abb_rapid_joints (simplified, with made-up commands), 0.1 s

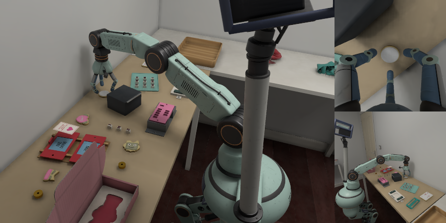R joints 20 51 40 4 79 -30, 616 -230 894, 1 0 -100, 99 16 1, 67, tips 0 -42 147, 36 21 147, -36 21 147. Torso joints 178. Base. Camera 16 793 1595, 21 -79 -58, -95 -30 7
MoveAbsJ [20.5,50.8,39.5,4.2,79.3,-30.0], v10, fine, tool0;
g_MoveTo 67.3;
Set_thumb [0.0,-41.9,146.7];
Set_index [36.0,20.7,146.8];
Set_middle [-36.0,20.7,146.7];
Set_torso [177.6];
Set_base [0.0,0.0,0.0];

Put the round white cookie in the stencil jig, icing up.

MoveAbsJ [20.6,51.5,39.2,4.2,78.9,-30.1], v30, fine, tool0;
g_MoveTo 68.0;
Set_thumb [0.0,-42.2,146.8];
Set_index [36.4,20.8,146.8];
Set_middle [-36.5,20.8,146.8];
Set_base [-0.1,-0.1,0.0];
